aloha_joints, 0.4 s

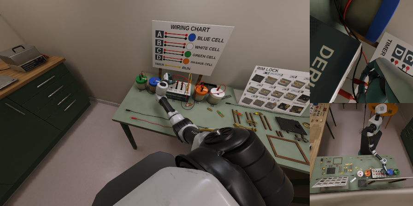R joints 25 19 61 -60 -47 2, 560 -548 126, -5 -97 -24, 100 -5 -2, 0, tips 16 36 105, 20 56 108, 7 45 62, -10 43 56, -22 42 51. Torso joints 409. Base. Head -32 50. Camera 60 -45 657, 54 -34 -77, -54 -84 0
[0.432, 0.323, 1.063, -1.053, -0.815, 0.027, 0.00, 0.016, 0.036, 0.105, 0.020, 0.056, 0.108, 0.007, 0.045, 0.062, -0.010, 0.043, 0.056, -0.022, 0.042, 0.051, 0.409, 0.000, 0.000, 0.000, -0.565, 0.871]

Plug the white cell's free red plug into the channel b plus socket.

[0.429, 0.325, 1.108, -1.015, -0.838, -0.027, 0.00, 0.020, 0.052, 0.096, 0.022, 0.039, 0.097, 0.007, 0.045, 0.062, -0.010, 0.043, 0.056, -0.021, 0.041, 0.051, 0.409, 0.000, 0.000, 0.000, -0.566, 0.871]
